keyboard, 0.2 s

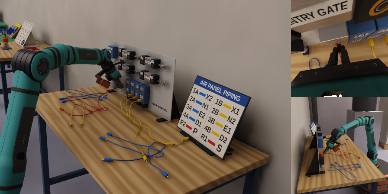R -130 517 1706, 44 84 31, 57 0 -82, 12. Base. Camera 617, 2 32 95, 100 -5 0

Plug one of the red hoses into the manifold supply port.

> z16
